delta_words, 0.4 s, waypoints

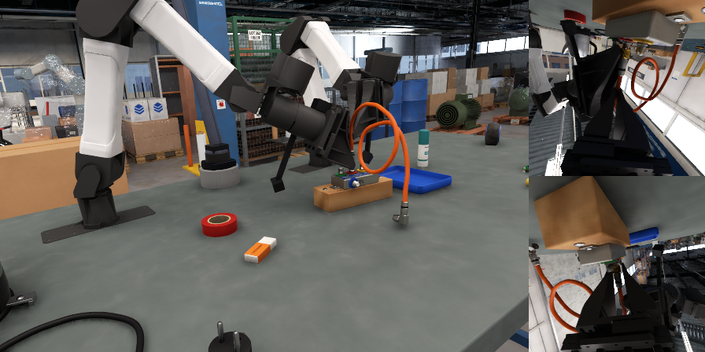R 152 165 655, 87 44 22, -24 0 97, 17. L 166 109 664, -57 11 -82, 82 -4 -57, 6. Camera 241, -2 26 97, 100 7 0

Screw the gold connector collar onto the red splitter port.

R left 2 tipaway 0 close 1 L right 0 close 6
